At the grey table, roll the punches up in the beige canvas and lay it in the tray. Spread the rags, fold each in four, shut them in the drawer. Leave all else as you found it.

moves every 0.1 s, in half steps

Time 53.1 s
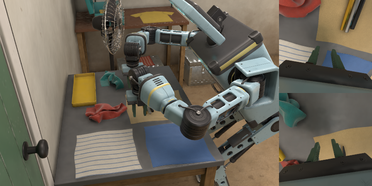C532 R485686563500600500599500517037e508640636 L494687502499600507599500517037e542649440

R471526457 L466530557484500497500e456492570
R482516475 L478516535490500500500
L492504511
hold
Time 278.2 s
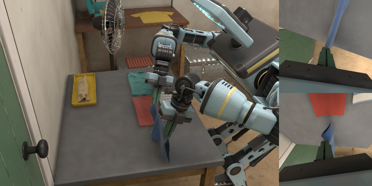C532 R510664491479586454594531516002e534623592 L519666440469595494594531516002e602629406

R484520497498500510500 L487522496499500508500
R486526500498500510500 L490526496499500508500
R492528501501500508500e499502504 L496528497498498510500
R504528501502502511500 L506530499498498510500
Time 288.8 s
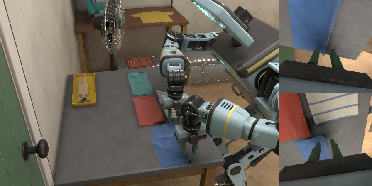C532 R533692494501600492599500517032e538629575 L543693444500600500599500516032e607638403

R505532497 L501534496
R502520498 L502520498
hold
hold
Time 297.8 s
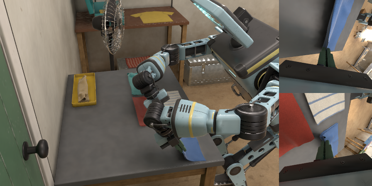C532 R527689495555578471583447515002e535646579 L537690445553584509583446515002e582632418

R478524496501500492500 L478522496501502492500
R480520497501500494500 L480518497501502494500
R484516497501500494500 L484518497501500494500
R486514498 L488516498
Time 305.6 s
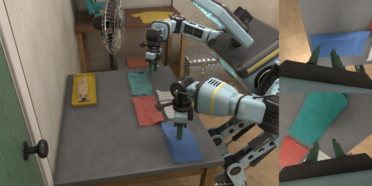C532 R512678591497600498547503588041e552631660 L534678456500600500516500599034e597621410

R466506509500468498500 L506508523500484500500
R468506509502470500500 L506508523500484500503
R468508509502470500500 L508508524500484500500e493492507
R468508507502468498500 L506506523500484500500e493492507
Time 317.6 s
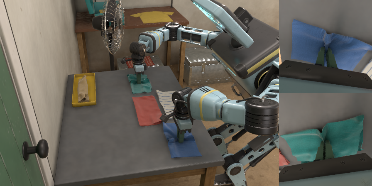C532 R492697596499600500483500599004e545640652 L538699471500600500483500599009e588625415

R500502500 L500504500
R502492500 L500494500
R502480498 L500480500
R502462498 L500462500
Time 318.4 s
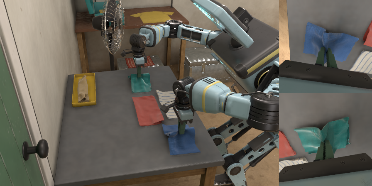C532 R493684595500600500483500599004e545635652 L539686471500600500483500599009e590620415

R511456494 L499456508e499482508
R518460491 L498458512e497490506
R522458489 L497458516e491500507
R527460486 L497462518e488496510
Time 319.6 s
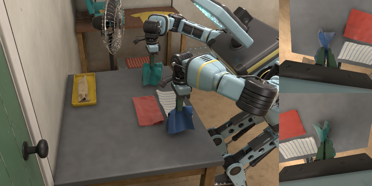C532 R513664587500600500483500599004e548627653 L536666484500600500483500599009e583613423

R545494485e506488503 L495494528
R528498490 L497498518
hold
hold
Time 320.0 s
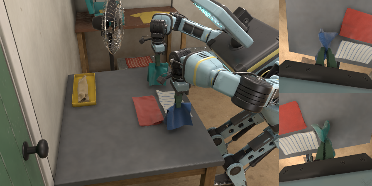C532 R519663585500600500483500599004e549625654 L536665488500600500483500599009e581612426

L500500498
hold
hold
hold
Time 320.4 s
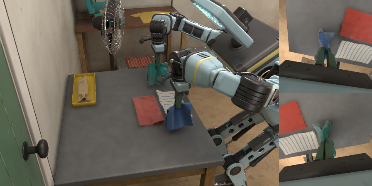C532 R519663585500600500483500599004e549625654 L536665487500600500483500599009e581612425

hold
hold
hold
hold
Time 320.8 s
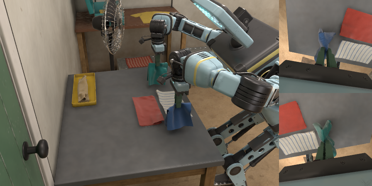C532 R519663585500600500483500599004e549625654 L536665487500600500483500599009e581612425

hold
hold
hold
hold
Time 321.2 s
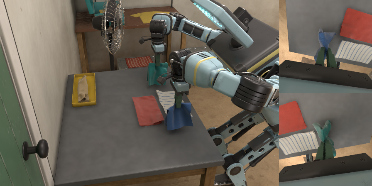C532 R519663585500600500483500599004e549625654 L536665487500600500483500599009e581612425

hold
hold
hold
hold
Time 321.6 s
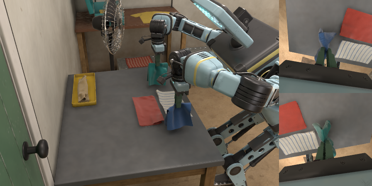C532 R519663585500600500483500599004e549625654 L536665487500600500483500599009e581612425

hold
hold
hold
hold
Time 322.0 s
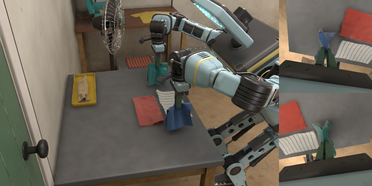C532 R519663585500600500483500599004e549625654 L536665487500600500483500599009e581612425

hold
hold
hold
R502514502498500500500 L500516498502502500500
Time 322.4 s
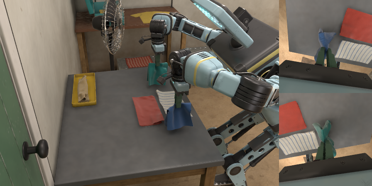C532 R519663585500600500483500599004e549625654 L536665487500600500483500599009e581612425

R501530506 L501530494504502501500
R500536512496500499500 L502534488504500501500e509514485
R500532514494500499500 L502532486506500501500
R499530518490500498500 L503528484510500502500
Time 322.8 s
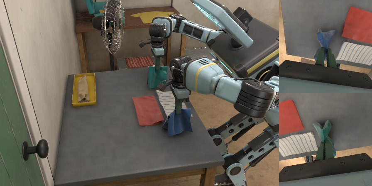C532 R519670587501600497483503599003e551629658 L536672485500600503484497599009e583615422

R496526522486500498500 L504526478514500502500
R496524526484500497500 L505524472516500503500
R497522530482500497500 L507522469518500503500
R496522534482500497500 L506522466518500503500
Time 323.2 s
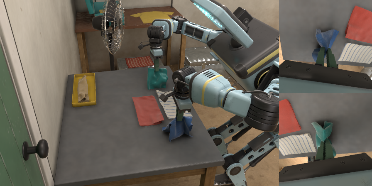C532 R518675592503599487483513598003e557635665 L537677481498599513484487598009e590622414

R494522534484502497500 L506524466516500503500
R494524536482502497500 L506526464518500503500
R494528536480500497500 L506528463520500503500
R494528537478500496500 L507528461520500503500
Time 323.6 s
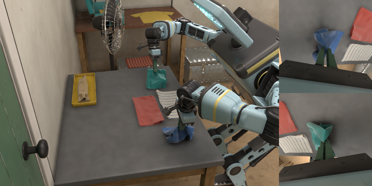C532 R517681601505596472484529595003e565639673 L538683472495596529485471594009e600630406

R494528537478500496500 L507528461520500503500
R496528538478500496500 L506530463520500503500e546522479
R496526536480500497500 L506528464520500503500
R494524534482500497500 L506522466520500503500
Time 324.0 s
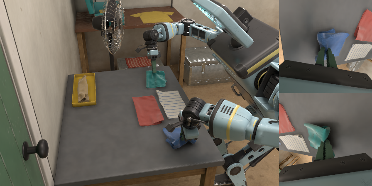C532 R515687609508590457485544589003e574642678 L540689464492590543486456589007e611636402

R495522532482500497500 L507522469518500501504
R495520530484502497500 L505520470516500503504
R495520528484502497500 L505518470516500503500
R495518528484500497500 L505516472516500503504
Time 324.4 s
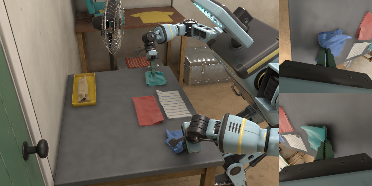C532 R514692615509583446487555582003e578644680 L541693457491583555487445582005e618640400

R496514524484500497500 L504514476516500503500
R498508514 L502508486510500502500
R499504506
hold
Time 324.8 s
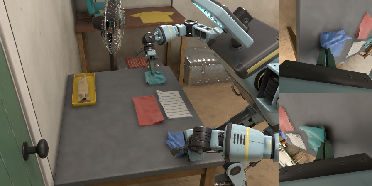C532 R514694619510579440487561578003e579645681 L541695453490579561487438578005e620642399

hold
hold
hold
R500500498498500500510 L500500500500500500510
R500500498498500500506 L502500500500500500506
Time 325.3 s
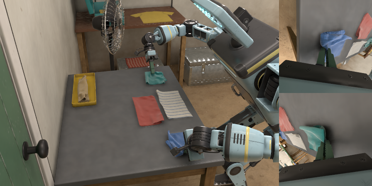C532 R514694619510579440487561578008e579645681 L541695453490579561487439578013e620642399

hold
R500500500500500502505 L500500500500500498503
hold
R500500500498498500500 L500500500
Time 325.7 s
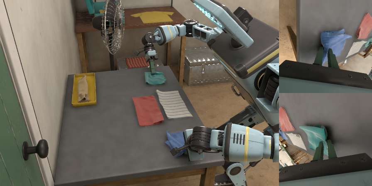C532 R514694619510579439487562578014e580645681 L541695454490579561487439578015e620642399

R499498504 L501498494
R498496510500500500500 L502496490
R497492516 L502492486
R497488520 L503488482500500500503
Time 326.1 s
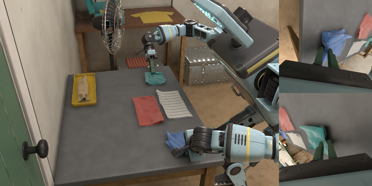C532 R513693621510578439487562577014e580645681 L542694452490579561487439578015e621641399

R497484520504500501503 L503484480496500499500
R497480520508500501504 L502478478494500499500
R496472522508500501500 L502470478492500499500
R496468522508500501500 L502468478490500498500
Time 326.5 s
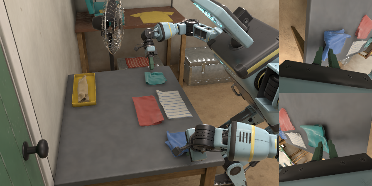C532 R512689625509581442486559580018e581644682 L542689447491581557486442580018e623640399

R498480514506500501500 L500480486
hold
hold
hold
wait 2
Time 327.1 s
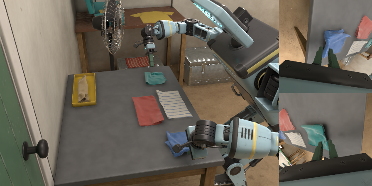C532 R512686627509582444486557581018e581643682 L542687445491583555486444582018e623640399

hold
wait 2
R509480473510500502504 L488482512490500498505
R517460444522500504508e487482496 L476464522478500498508
R521454433526500504500 L471458528474500498500e449466512
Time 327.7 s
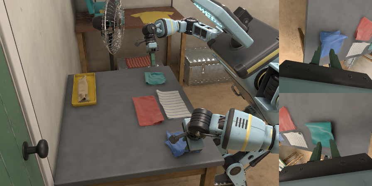C532 R515680619507588453485548587026e579642681 L539682448492588546486453587026e618637399

R523460435526500502504e485484495 L471462526476500496504e446464517
R521468433526500504500 L471466526476500496500
R519474432526498502503 L472472524474498496503
R520478428524498502500 L472478524474500498500
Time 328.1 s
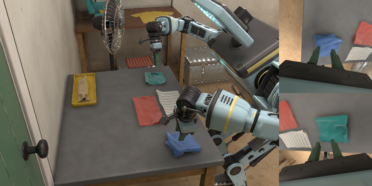C532 R520673604505596471484529594033e570638676 L533675454495596529484471594033e606630404

R520488428524500504500 L474486524476500496500
R520496426518500503500 L476494524482500497500
R521500424512500502500e447478453 L476500524488500498500
R519502424508500501500 L476500524492500499500
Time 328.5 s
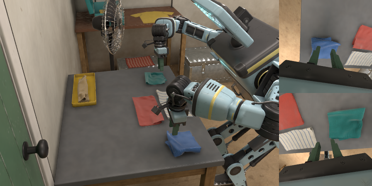C532 R524673587503599484483516597033e558634666 L527674459497599517484483597033e596626410

R519504422508500501503 L476500524492500499503
R519508420508500501500 L476500522492500499500
R519510420508500501500 L478500523490500498500e469486525
R520514418508500501500e452484425 L478500523490500500500e467484529
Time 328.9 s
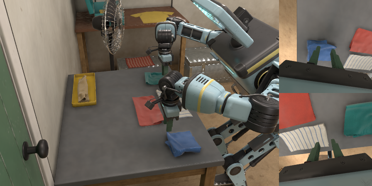C532 R529675570502600490484510598036e546631652 L522674464499600510484490598033e588623415

R520516418508500501500e455484419 L478498523492500501500e469488527
R520520416508500501500e458490414 L478498523492500499500e469488529
R518526414508500501500e462496411 L478502523492500499500
R518534414508500501500 L478500523492500499500
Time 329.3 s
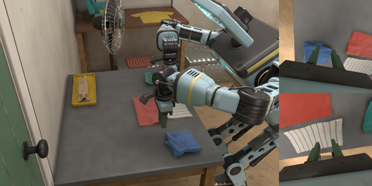C532 R533680551501600497484503599036e537629632 L517674469499600503484496599036e581621422

R518534418508500501500 L481500519492500499500
R511522449 L488500512494500499500
R503506484
hold
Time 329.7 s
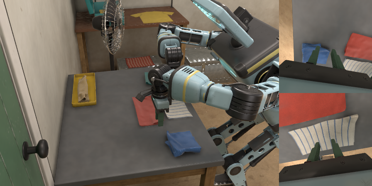C532 R535684542501600500484500599036e533630619 L515674471500600500484500599036e577620426

hold
R500516498
R501534496500498502503
R503540496
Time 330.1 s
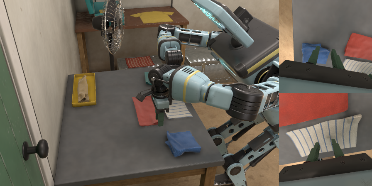C532 R535688541500600500483500599039e533632619 L515674471500600500484500599036e577620426

R503538496
R501538496
R501536494
R501522496
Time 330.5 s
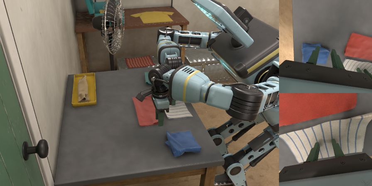C532 R535696540500600500483500599039e532637618 L515674471500600500484500599036e577620426

Re500496500
hold
hold
R500500500
R500504500
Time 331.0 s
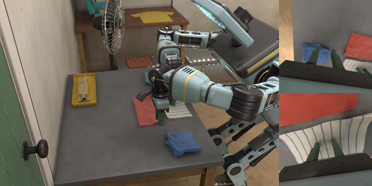C532 R535696540500600500483500599039e532636617 L515674471500600500484500599036e577620426

R500508500
R500508500
R500508500
R500508500
